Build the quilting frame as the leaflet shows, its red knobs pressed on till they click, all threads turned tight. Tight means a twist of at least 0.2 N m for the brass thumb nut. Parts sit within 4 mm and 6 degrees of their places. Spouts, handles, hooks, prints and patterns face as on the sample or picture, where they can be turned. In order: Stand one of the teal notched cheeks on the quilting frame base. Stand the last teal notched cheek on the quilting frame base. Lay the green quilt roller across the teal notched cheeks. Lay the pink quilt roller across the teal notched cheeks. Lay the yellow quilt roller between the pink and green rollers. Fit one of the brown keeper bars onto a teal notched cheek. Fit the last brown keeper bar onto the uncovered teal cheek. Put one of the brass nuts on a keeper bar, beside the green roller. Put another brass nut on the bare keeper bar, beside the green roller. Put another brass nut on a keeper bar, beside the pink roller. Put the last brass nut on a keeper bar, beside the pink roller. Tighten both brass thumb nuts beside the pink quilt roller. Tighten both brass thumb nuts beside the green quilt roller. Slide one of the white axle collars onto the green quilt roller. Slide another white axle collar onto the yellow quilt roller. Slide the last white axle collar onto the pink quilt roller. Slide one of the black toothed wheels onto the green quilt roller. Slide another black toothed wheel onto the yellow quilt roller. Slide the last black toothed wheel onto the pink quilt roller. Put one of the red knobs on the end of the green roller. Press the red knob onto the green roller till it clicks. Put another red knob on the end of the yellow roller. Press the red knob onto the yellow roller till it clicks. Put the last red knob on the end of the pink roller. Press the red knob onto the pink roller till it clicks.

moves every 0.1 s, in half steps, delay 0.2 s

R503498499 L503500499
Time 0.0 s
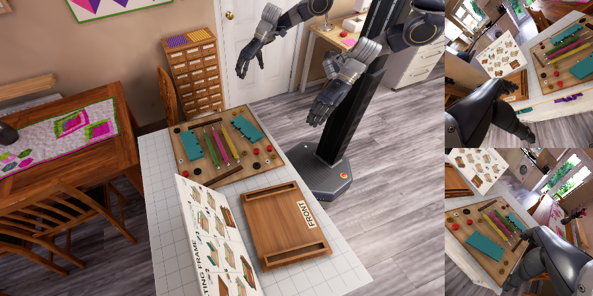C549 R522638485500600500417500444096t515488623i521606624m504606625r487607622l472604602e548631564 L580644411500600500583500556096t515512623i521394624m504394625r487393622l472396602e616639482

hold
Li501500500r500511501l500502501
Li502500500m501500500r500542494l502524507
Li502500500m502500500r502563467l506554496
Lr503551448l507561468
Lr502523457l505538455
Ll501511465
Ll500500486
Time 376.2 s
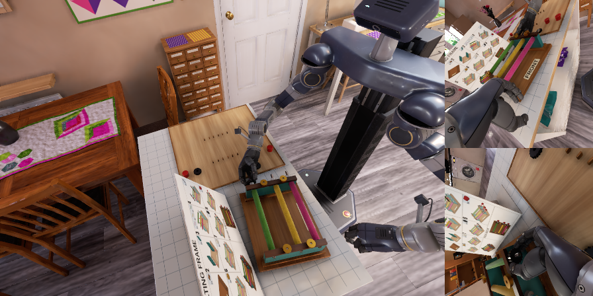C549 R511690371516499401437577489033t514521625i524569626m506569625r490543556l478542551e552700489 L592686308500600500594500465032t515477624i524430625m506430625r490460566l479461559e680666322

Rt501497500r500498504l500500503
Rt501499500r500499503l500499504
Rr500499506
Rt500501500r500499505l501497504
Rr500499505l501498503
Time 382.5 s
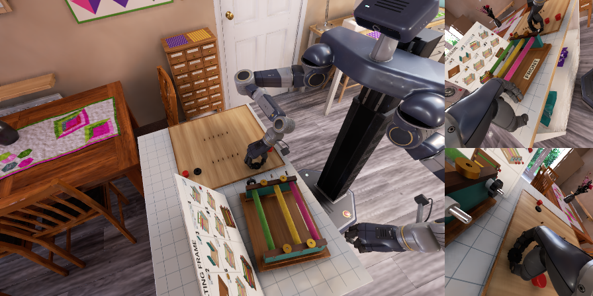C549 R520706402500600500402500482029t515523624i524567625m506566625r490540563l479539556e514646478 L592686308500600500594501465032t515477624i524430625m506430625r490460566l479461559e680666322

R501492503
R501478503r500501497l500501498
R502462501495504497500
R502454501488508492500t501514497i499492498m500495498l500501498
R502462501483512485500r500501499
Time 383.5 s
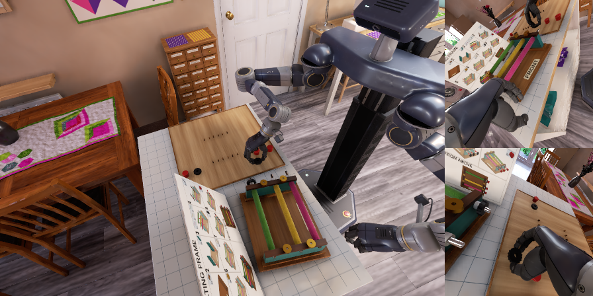C549 R521695401516597480401515495030t514523624i523568625m506567625r490542557l478542551e516649488 L592686308500600500594500465032t515477624i524430625m506430625r490460566l479461559e680666322

R504494500475518479500
R504496500476518477500
R504496502476518477500e525536532
R506496501476518477500
R507498499476518477500
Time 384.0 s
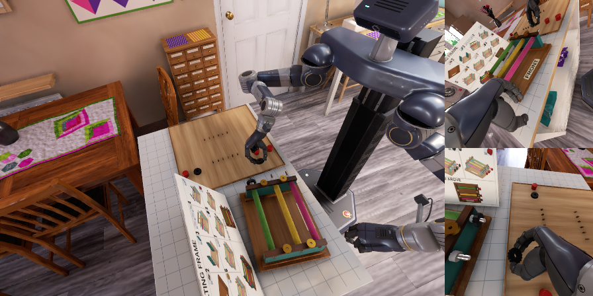C549 R523693399529586457406534504030t514523624i523568625m506567625r490543556l478542551e520658495 L592686308500600500594500465032t515477624i524430625m506430625r490460566l479461559e680666322

R507498499476518477500
R506498501477516480500
R507500499477516480500e536540522
R508500497476518477500
R508500497476518477500
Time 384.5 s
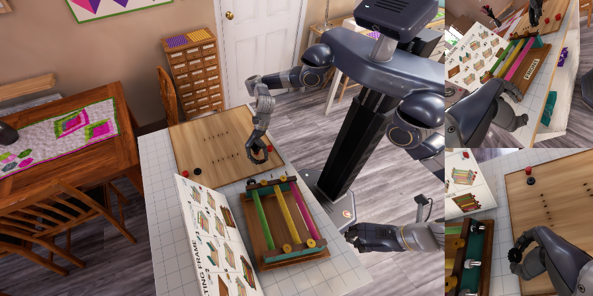C549 R525692398537564432418556509030t514523624i523568625m506567625r490543556l478542551e531672504 L592686308500600500594500465032t515477624i524430625m506430625r490460566l479461559e680666322

R508500497476518477500
R508500497476518477500
R509500495475518479500e549542508
R510500494477518480500
R509500491477516478500
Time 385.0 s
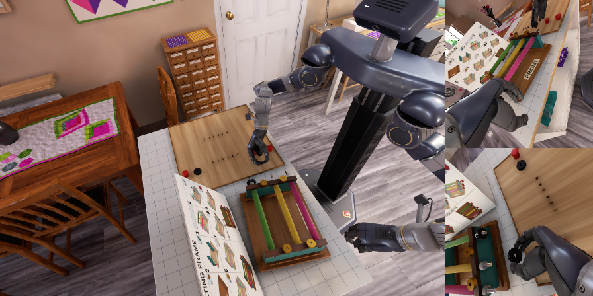C549 R526691395534537414434575506030t514523624i523568625m506567625r490543556l478542551e544685508 L592686308500600500594500465032t515477624i524430625m506430625r490460566l479461559e680666322

R510500489476516477500
R511500487476518477500
R513500482477518480500
R515500469481514484500
R516500459486510487500e513522469
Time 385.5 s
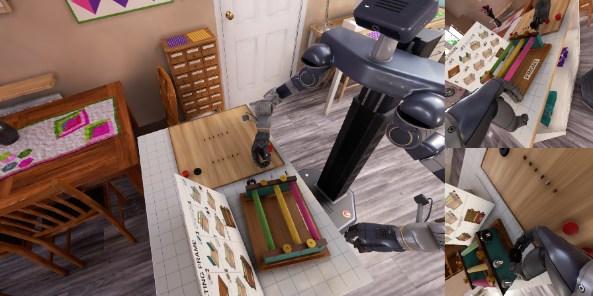C549 R528690391524510403451587497030t514523624i523568625m506567625r490543556l478542551e560697505 L592686308500600500594500465032t515477624i524430625m506430625r490460566l479461559e680666322

R512502461493504492500
R507500472
R502498487
hold
hold
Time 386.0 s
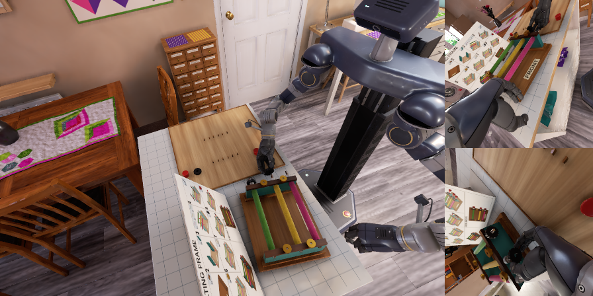C549 R531690382519500402458591492030t514523624i523568625m506567625r490543556l478542551e560701499 L592686308500600500594500465032t515477624i524430625m506430625r490460566l479461559e680666322

hold
R505500503498504499500
R507500499
R508498493497502501500t500515497i499491498m501495499
R506498487
R506500483500500500500
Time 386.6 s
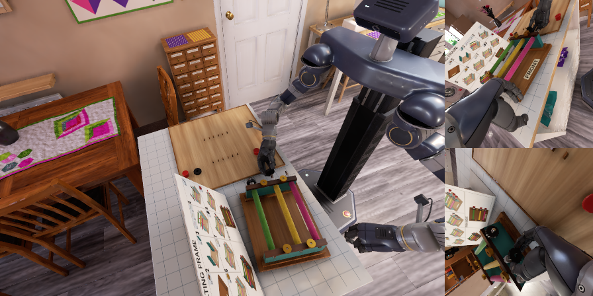C549 R532690381517499401458591492030t514523624i523568625m506567625r490543556l478542551e562702497 L592686308500600500594500465032t515477624i524430625m506430625r490460566l479461559e680666322

R505500480
R506500478
R505500480
R503498490
R503498499
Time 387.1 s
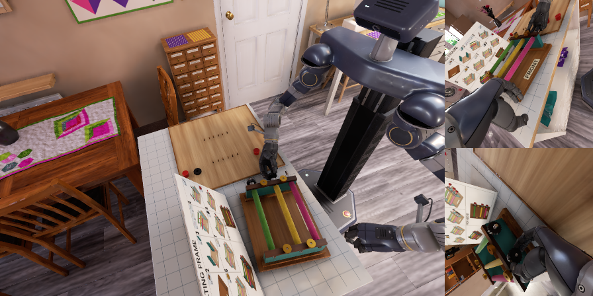C549 R533690376517499401458591492030t513523624i524568625m507568625r490543556l478542551e560702494 L592686308500600500594500465032t515477624i524430625m506430625r490460566l479461559e680666322

Rt503515497
hold
Rt502511498i499493499m500495499
Rt500504499i500498499m500498499
Rt499499500i500501500m500501500
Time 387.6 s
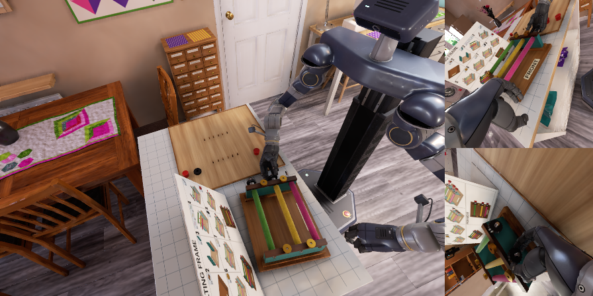C549 R533690375516499401458591492030t514523624i524568625m507568625r490543556l478542551e559703492 L592686308500600500594500465032t515477624i524430625m506430625r490460566l479461559e680666322

Rt499498500i500502500m500502500
Rt499497500i500503500m500503500
Rt500496500i500504500m500504500
Rt501497500i500504500m500505500r500498504l500499504
Rt502499500r500499503l500499503
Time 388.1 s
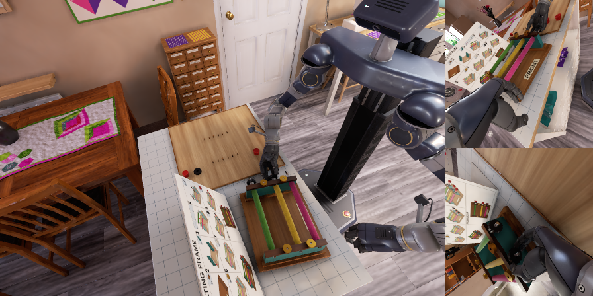C549 R533690375517499401458591492035t513521624i524570625m507570626r490543556l478542551e559703492 L592686308500600500594500465032t515477624i524430625m506430625r490460566l479461559e680666322

Rr500498507l501498506
Rm499501500r500499504l500499503
Rr500500504l500500503
Rr500500502l500500502
Rr500500502
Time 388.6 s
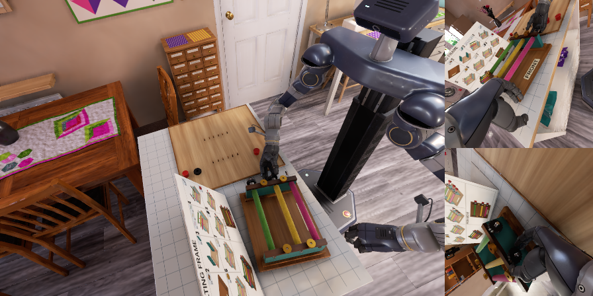C549 R533690375517499401458591492041t514518624i524574625m507575626r490541562l478540556e559703492 L592686308500600500594500465032t515477624i524430625m506430625r490460566l479461559e680666322

hold
Rr500500501l501500501
R500500504r500499501
R498500513
R497500525t500497500i500504500m500503500r500499501e508496520
R494498539
R488498552502500501500i500503500
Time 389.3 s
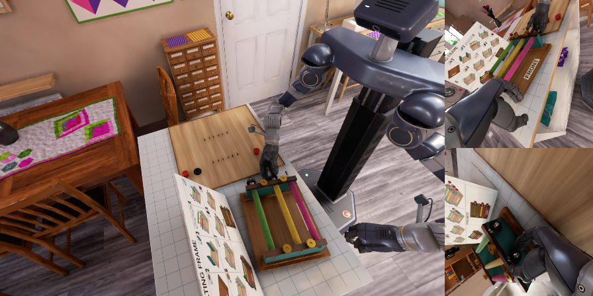C549 R533690376516499401458591492042t515518624i524574625m506575626r490540565l479540559e560702494 L592686308500600500594500465032t515477624i524430625m506430625r490460566l479461559e680666322

R469496554512498503500
R450494552522496509500e442456532
R439492539531494510500e411440523
R433488528532494511500e401430507
R433484519534492512500e404426496
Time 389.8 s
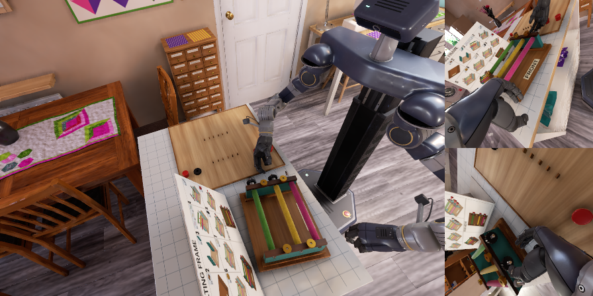C549 R524690389518511402455589502047t514516624i524578625m506578626r490540566l479540559e552694503 L592686308500600500594501465032t515477624i524430625m506430625r490460566l479461559e680666322

R436484513533492514500e413424487
R437486510533494514500e423424480
R436488509534496512500e432424476
R438488508534494512500
R438488508533494514500
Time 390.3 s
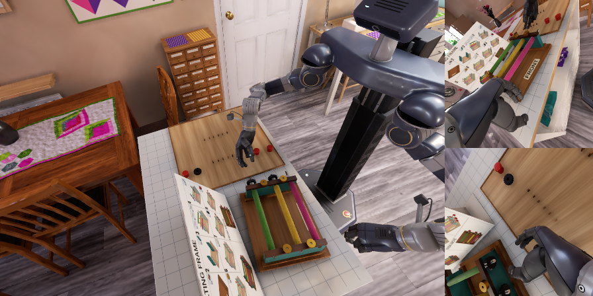C549 R508688393521541411445580524047t514516624i524578625m506578626r490540566l479540559e532677501 L592686308500600500594500465032t515477624i524430625m506430625r490460566l479461559e680666322

R439488506533494514500
R440488504536494513500
R438490503536494513500
R439492502533494514500e473438451
R441492502533494514500e478440449
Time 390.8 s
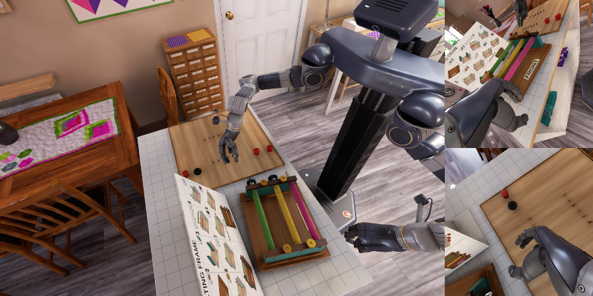C549 R491686395519570431434561544047t514516624i524578625m506578626r490540566l479540559e519658490 L592686308500600500594500465032t515477624i524430625m506430625r490460566l479461559e680666322

R441492502534494512500e483448443
R441494502536494513500e488452438
R439496502535494515500
R439498502533494514500
R439502502533494514500
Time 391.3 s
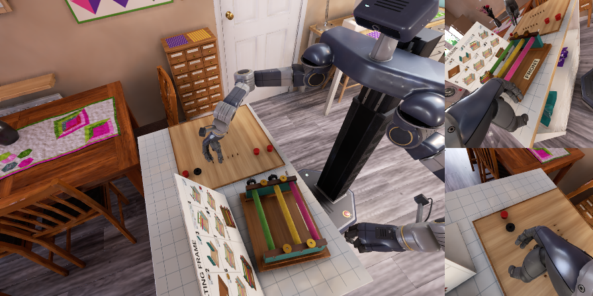C549 R473685397513590459425536556047t514516624i524578625m506578626r490540566l479540559e513643476 L592686308500600500594500465032t515477624i524430625m506430625r490460566l479461559e680666322

R439508502533494514500
R440514500533494514500
R453528501528496511500
R466540501519496507500
R482540505509498504500
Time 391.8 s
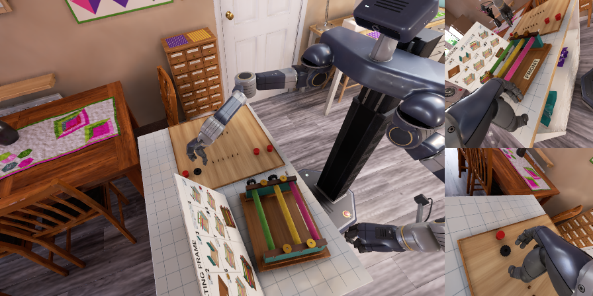C549 R456687398503600491419508558047t514516624i524578625m506578626r490540566l479540559e514637456 L592686308500600500594500465032t515477624i524430625m506430625r490460566l479461559e680666322

R496530505
R500516504
R501504503
hold
R504498502500500500500
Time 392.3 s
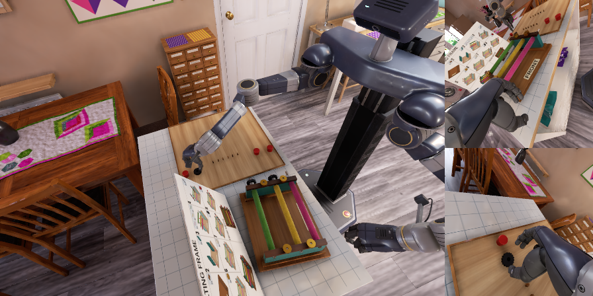C549 R451695398500600500418500557047t514516624i524578625m506578626r490540566l479540559e516641450 L592686308500600500594500465032t515477624i524430625m506430625r490460566l479461559e680666322

R503500504
R501506503
R503514504
R505524504e501508498
R504534506e501510498
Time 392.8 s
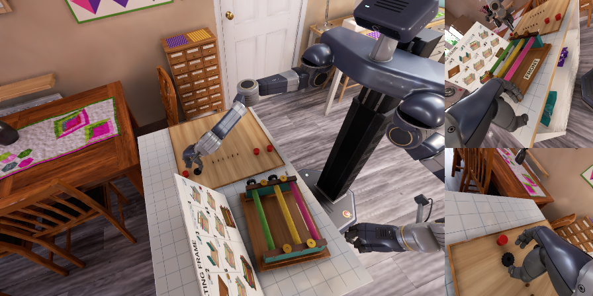C549 R451696398500600500418500557047t514516624i524578625m506578626r490540566l479540559e516641450 L592686308500600500594500465032t515477624i524430625m506430625r490460566l479461559e680666322

R502534505
R501530503t501505500i500496500m500495500
R501524503t501512500i500488500m500488500
R501518503t501506500i500497500m500497499
Rt500501500i500498500m500497500
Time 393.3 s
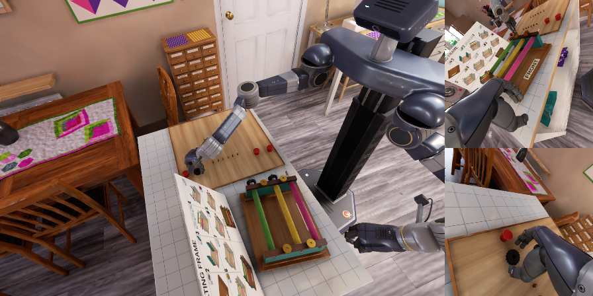C549 R451704398500600500418500557046t515516624i524577625m506577626r490540566l479540559e516644450 L592686308500600500594500465032t515477624i524430625m506430625r490460566l479461559e680666322

Rt500502499i500498499m500498499
Rt501510498i499492499m500492498r500501498l500500499
Rt501518496i499489498m500489497r500500497l500500497
Rt502521495i499490498m500490497r500500497
Rt502521494i499490497r500500497
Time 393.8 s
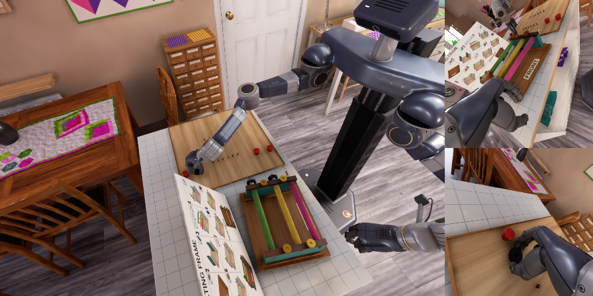C549 R451706398500600500418500557031t515523624i524569625m506569625r490540565l479540559e516645449 L592686308500600500594500465032t515477624i524430625m506430625r490460566l479461559e680666322

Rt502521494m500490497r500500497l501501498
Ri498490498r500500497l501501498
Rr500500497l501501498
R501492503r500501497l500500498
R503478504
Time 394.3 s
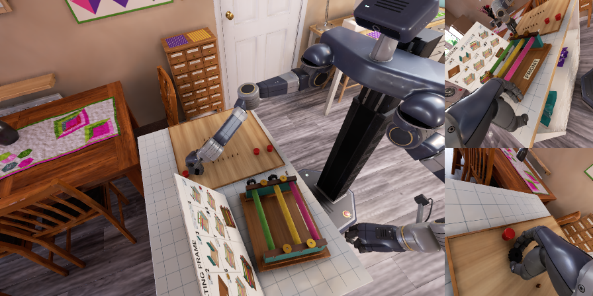C549 R451706398500600500418500557029t515525624i524568625m506568625r490540561l479540555e516645449 L592686308500600500594501465032t515477624i524430625m506430625r490460566l479461559e680666322

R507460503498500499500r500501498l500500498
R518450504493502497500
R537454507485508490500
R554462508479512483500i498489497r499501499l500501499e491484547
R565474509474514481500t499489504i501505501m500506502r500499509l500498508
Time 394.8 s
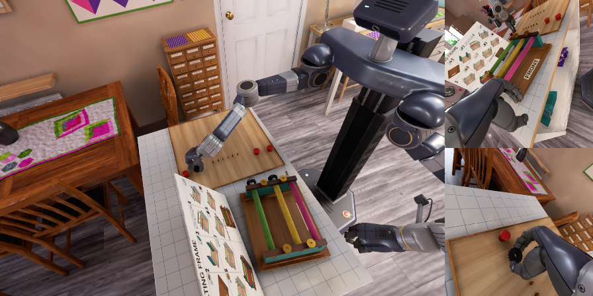C549 R454698398502600496419504558017t516532622i523564625m506564624r491541557l479541552e514642455 L592686308500600500594500465032t515477624i524430625m506430625r490460566l479461559e680666322

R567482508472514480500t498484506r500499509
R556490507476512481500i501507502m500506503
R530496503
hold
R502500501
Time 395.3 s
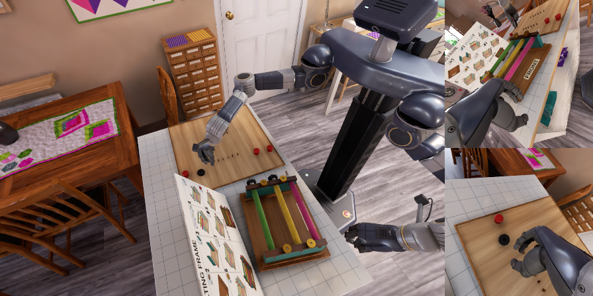C549 R469692399515596475428528563022t515529624i524565625m506566625r490540565l479539559e513642467 L592686308500600500594500465032t515477624i524430625m506430625r490460566l479461559e680666322

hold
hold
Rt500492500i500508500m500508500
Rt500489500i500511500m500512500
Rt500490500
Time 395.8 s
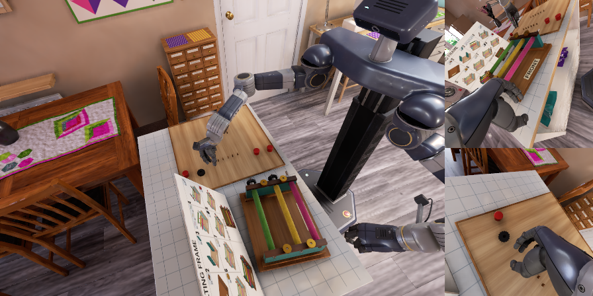C549 R470692399516595473429530563025t515527625i523567625m506566626r490540566l479539560e513643467 L592686308500600500594500465032t515477624i524430625m506430625r490460566l479461559e680667322

hold
hold
hold
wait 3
R500490504
R497480505
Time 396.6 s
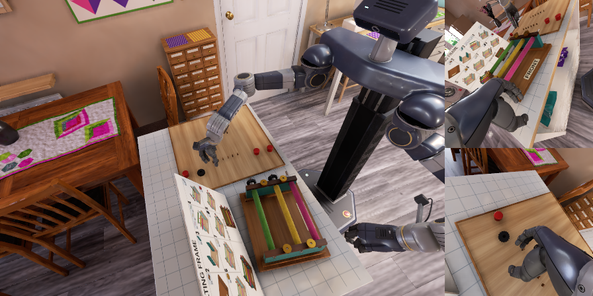C549 R470692399516595473429530563047t515516625i524577625m506578626r490540566l479539560e513643467 L592686308500600500594500465032t515477624i524430625m506430625r490460566l479461559e680667322

R492470507503498504500
R483466507506496505500
R473478500514494509500
R464494491522490515500
R460506485524488519500
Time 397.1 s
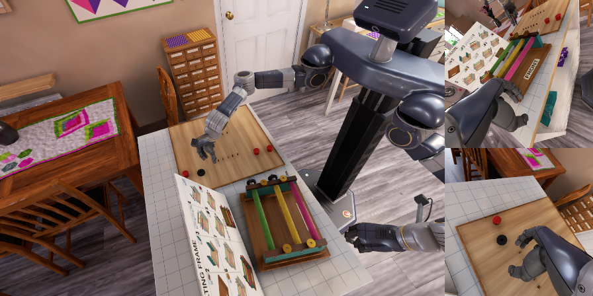C549 R467687400514596476427527563047t515516625i524577625m506578626r490540566l479539560e513640466 L592686308500600500594500465032t515477624i524430625m506430625r490460566l479461559e680667322

R461514483524488519500
R469528490520490514500
R480536495514492509500
R491534500e504510487
R499524502
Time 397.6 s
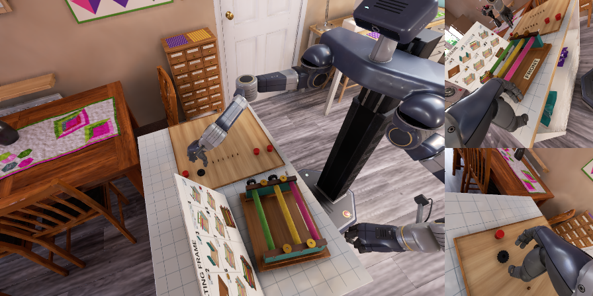C549 R457690397502600498419503558047t515516625i524577625m506578626r490540566l479539560e515638453 L592686308500600500594500465032t515477624i524430625m506430625r490460566l479461559e680667322

R501510503499500502500
hold
hold
R501506503
R501516503
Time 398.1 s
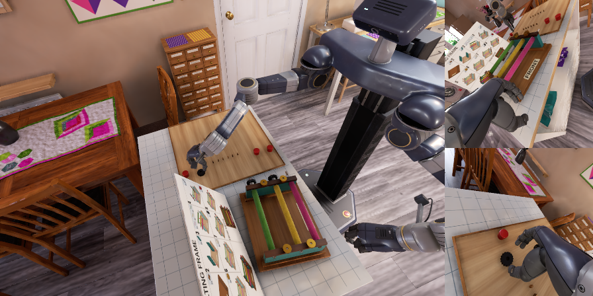C549 R456695397500600500418500557047t515516625i524577625m506578626r490540566l479539560e515640452 L592686308500600500594500465032t515477624i524430625m506430625r490460566l479461559e680667322

R501526503e502508492
R501534503
R501534503
R501532503t500506500i500496500m500495500
R501522503t500507500i500489500m500488500
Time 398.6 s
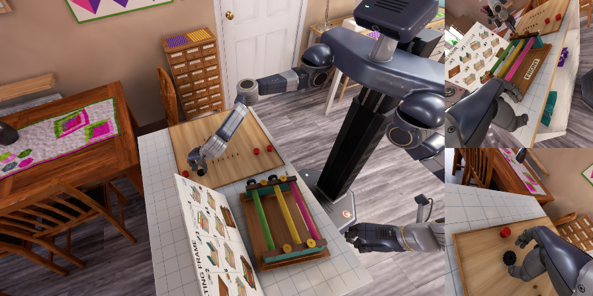C549 R455701397500600500418500557047t515516625i524577625m506578626r490540566l479539560e515642451 L592686308500600500594501465032t515477624i524430625m506430625r490460566l479461559e680666322

R501518503t500507500
Rt500505500i500495500m500494500
Rt501504499m500499499
R501504503t501513497i499496499m500496498r500500498l500501498
Rt502520495i499491498m500492497r500500497l501500497
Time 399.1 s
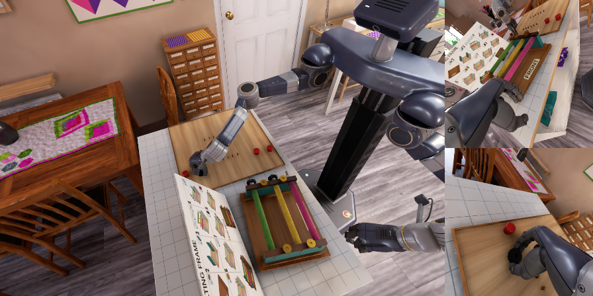C549 R455706397500600500418500557032t515521625i524569626m506568626r490540566l479539560e516645450 L592686308499600500594501465032t515477624i524430625m506430625r490460566l479461559e680666322

Rt503522494i499490497m500491496l501501497
Rt503522494i499488497m499489496r500500497l501501497
Rr500500497
Rl500500498
Rr500500497l500500498
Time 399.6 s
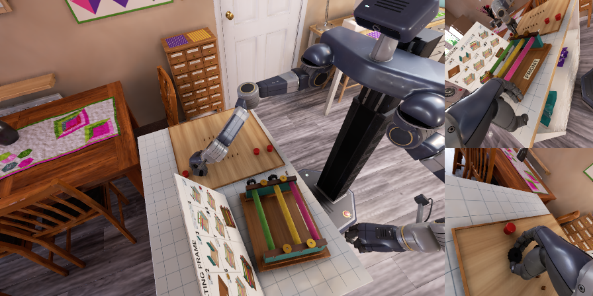C549 R455706397500600500418500557029t515524624i524568625m506567625r490540562l479540556e516645450 L592686308500600500594501465032t515477624i524430625m506430625r490460566l479461559e680666322

R501492503
R503480504m500491497r500501497l500501498
R507460503498502499500
R515450505493504497500
R534454508485508490500t502522494r499501499l500501498e490476529
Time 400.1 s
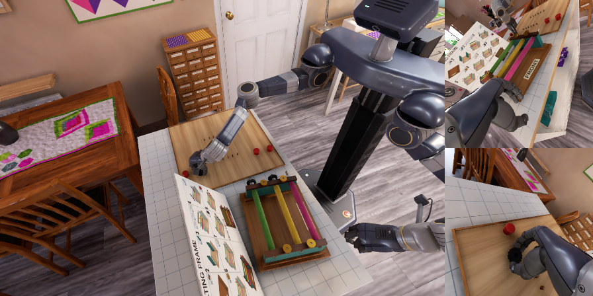C549 R456704397500600500418500557029t515524624i524568625m506567625r491541558l479541553e515643451 L592686308500600500594500465032t515477624i524430625m506430625r490460566l479461559e680666322

R553462510477512482500
R562474510474514481500
R564484511472514480500r500501499
R565488509472514480500
R565492509472514480500e499518553
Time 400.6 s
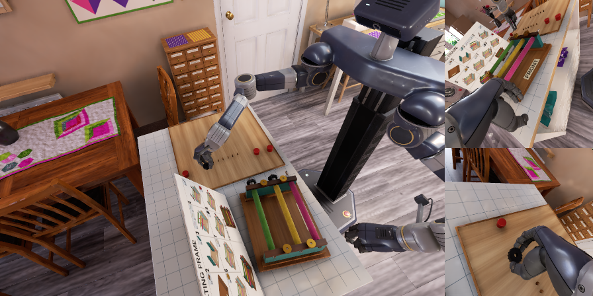C549 R466694397510598484424518562029t515524624i524568625m506567625r490542557l478542551e513640461 L592686308500600500594500465032t515477624i524430625m506430625r490460566l479461559e680666323

R565494509473514478500
R563494508471514477500
R564496506470514479500
R565500509472514480500
R563500508472514480500
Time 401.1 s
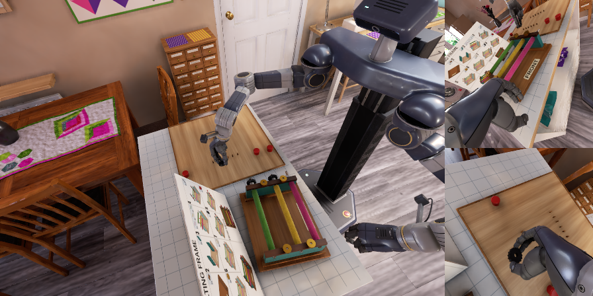C549 R486691398524585454440551562029t515524624i524568625m506567625r490543556l478542551e514650479 L592686308500600500594500465032t515477624i524430625m506430625r490460566l479461559e680666322

R564500506472514480500e522546546
R564500505473514478500
R564500505472514480500
R564504506472514480500
R564502505472514480500
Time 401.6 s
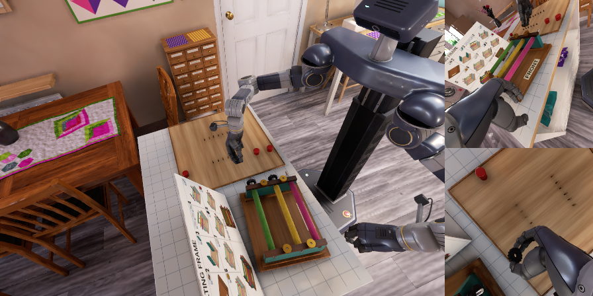C549 R503690398530565430461575553029t515524624i524568625m506567625r490543556l478542551e521664491 L592686308500600500594500465032t515477624i524430625m506430625r490460566l479461559e680666322

R565502503472512480500e548560534
R566504501472512480500
R568504502472514480500
R569504500472514480500
R569504496472514480500t501521494i498487496
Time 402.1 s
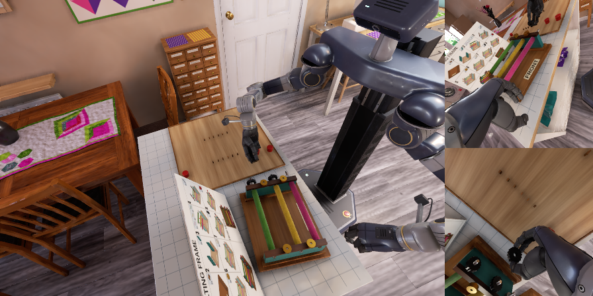C549 R519690398530540414480591536028t515524624i524569625m506566625r490543556l478542551e532678499 L592686308500600500594500465032t515477624i524430625m506430625r490460566l479461559e680666322

R569504491474514481500e588566507
R571504486474514481500e595562497
R569502478475512483500e596558485
R554500462481508489500t504520494m501496499e562540472
R536500453490504493500e517520470
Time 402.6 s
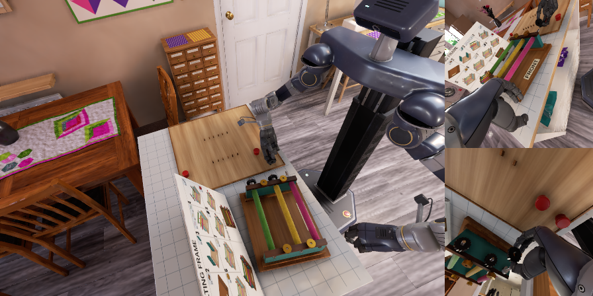C549 R540690395520508402504600509026t513525624i524569625m505563624r490543556l478542551e561700500 L592686308500600500594500465032t515477624i524430625m506430625r490460566l479461559e680666322

R519500460495502496500t504517496m501498500
R509500473t503513497i498488497m500499500
R503500488
Rt503512497
hold
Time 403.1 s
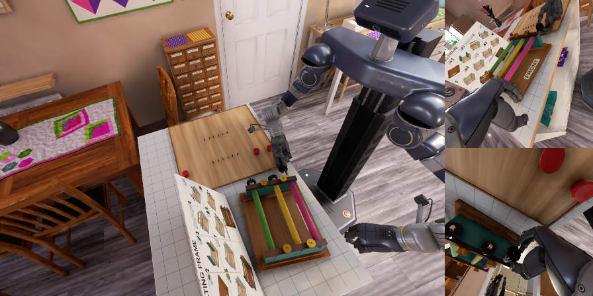C549 R547690385517500402509600501026t514526624i524570625m506564625r490543556l478542551e563703494 L592686308500600500594500465032t515477624i524430625m506430625r490460566l479461559e680666322

hold
R503498504502502501500
R507498503502504501500
R509496504502506501500
R509496504502506501500
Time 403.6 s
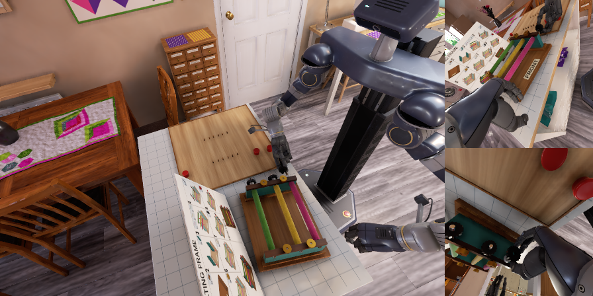C549 R547690385516501401508600502027t515525624i524570625m506564625r490543556l478542551e563703494 L592686308500600500594500465032t515477624i524430625m506430625r490460566l479461559e680666322

hold
hold
Rt503514497i497488497
hold
hold
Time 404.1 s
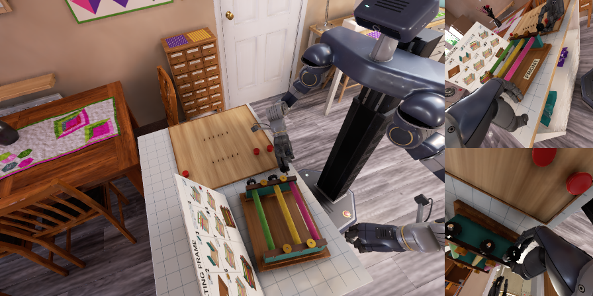C549 R548690385513502401508600503027t515525624i524570625m506564625r490543556l478542551e563704494 L592686308500600500594500465032t515477624i524430625m506430625r490460566l479461559e680666322

R504500497
R505500494
R505500489
R504500487500502500500
R503500484
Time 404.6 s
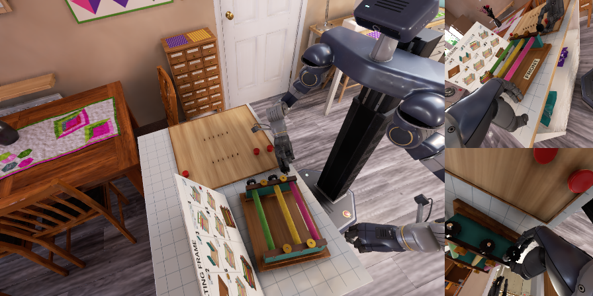C549 R549690384513502401508600503027t515525624i523570625m506564625r490543556l478542551e563704493 L592686308500600500594500465032t515477624i524430625m506430625r490460566l479461559e680666322

R502498481
R503498479
R506500483
R504500491
hold
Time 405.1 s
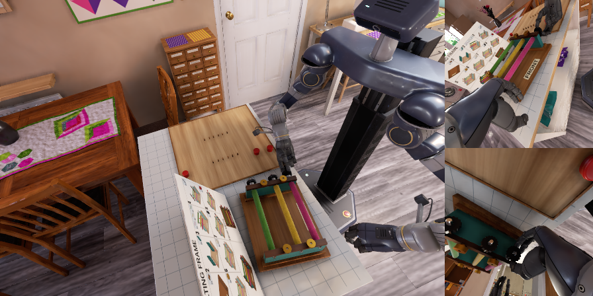C549 R550690378513502401509600503027t516525624i523570625m506564625r490543556l478542551e558703489 L592686308500600500594500465032t515477624i524430625m506430625r490460566l479461559e680666322

Rt501514497m500499500
hold
Rt501510498i499491498
Rt501503499i500497499m500500499
R501498503t501499500i500501500m500501500
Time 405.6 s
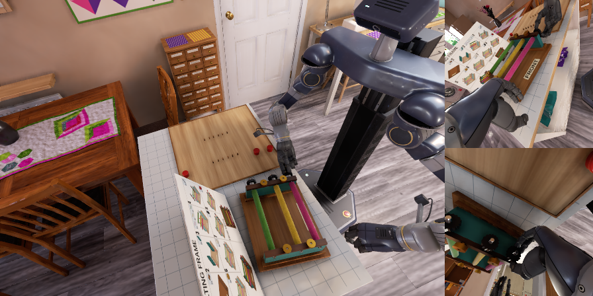C549 R550690377513502401508600503027t515525624i523570625m506564625r490543556l478542551e558703488 L592686308500600500594500465032t515477624i524430625m506430625r490460566l479461559e680666322

Rt501498500i500502500m500502500
Rt500497500i499503500m500504500
Rt500496500i499504500m500505500
Ri500504500m500508500r500500503l500498504
Ri501501500r500499504l500499503
